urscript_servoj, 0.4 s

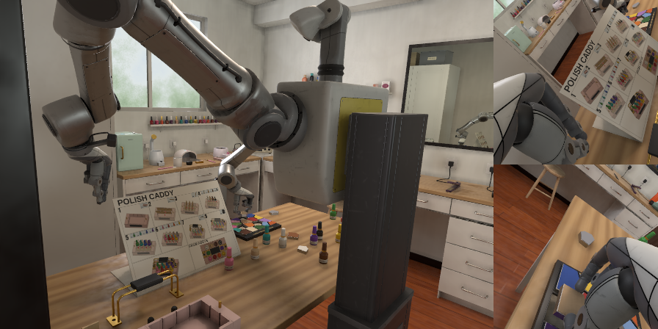R joints 79 30 -122 50 -90 74 -41, 666 -312 47, -1 -3 -100, -13 -99 3, 19, tips 16 26 122, 17 74 124, 7 48 68, -12 47 60. L joints 32 125 -53 134 132 -22 -40, 405 453 330, 2 -2 -100, -75 66 -3, 0, tips 17 -41 133, 20 -54 135, 7 -47 74, -11 -44 65. Torso joints 849. Base. Camera -406 760 579, 69 -70 -19, -71 -71 3
servoj([1.3725, 0.5295, -2.1250, 0.8719, -1.5769, 1.2874, -0.7214]) # right
rq_move(209) # right
set_thumb([0.016, 0.026, 0.122]) # right
set_index([0.017, 0.074, 0.124]) # right
set_middle([0.007, 0.048, 0.068]) # right
set_ring([-0.012, 0.047, 0.060]) # right
servoj([0.5513, 2.1766, -0.9303, 2.3471, 2.3100, -0.3755, -0.7014]) # left
rq_move(255) # left
set_thumb([0.017, -0.041, 0.133]) # left
set_index([0.020, -0.054, 0.135]) # left
set_middle([0.007, -0.047, 0.074]) # left
set_ring([-0.011, -0.044, 0.065]) # left
set_torso([0.849])
set_base([0.000, 0.000, 0.0000])

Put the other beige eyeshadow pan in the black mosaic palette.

servoj([1.3720, 0.5307, -2.1272, 0.8784, -1.5853, 1.2743, -0.7144]) # right
rq_move(247) # right
set_thumb([0.017, 0.040, 0.119]) # right
set_index([0.019, 0.060, 0.118]) # right
set_middle([0.007, 0.048, 0.069]) # right
set_ring([-0.011, 0.046, 0.061]) # right
servoj([0.5511, 2.1759, -0.9295, 2.3466, 2.3096, -0.3763, -0.7006]) # left
set_thumb([0.018, -0.045, 0.133]) # left
set_index([0.019, -0.056, 0.135]) # left
set_base([0.000, 0.000, -0.0001])
